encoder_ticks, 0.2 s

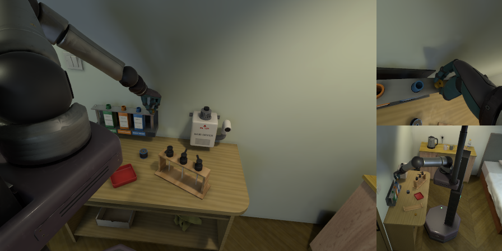R joints -55 74 -51 100 -53 -16 117, 600 106 201, 6 -1 -100, 96 -28 6, 8, tips -1 34 121, 24 51 123, 6 64 126, -10 43 56, -22 42 51. Torso joints 790. Base. Camera -127 -327 676, 79 25 -55, 35 -93 8
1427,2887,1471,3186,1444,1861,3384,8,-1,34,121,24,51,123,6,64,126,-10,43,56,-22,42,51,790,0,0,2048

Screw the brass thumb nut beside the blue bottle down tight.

1468,2835,1545,3173,1385,1978,3438,1,29,66,106,21,44,119,5,41,114,-10,43,55,-21,41,52,790,0,0,2048
